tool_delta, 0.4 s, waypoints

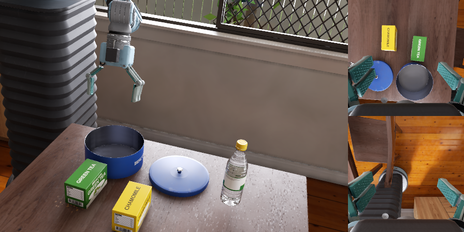R -818 448 1098, 0 100 0, -96 0 26, 120. L -124 512 970, -4 93 -36, -98 4 22, 120. Camera 824, 4 49 87, 100 -9 0

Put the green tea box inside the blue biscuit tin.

R499500500500500500500 L517555512492492510500
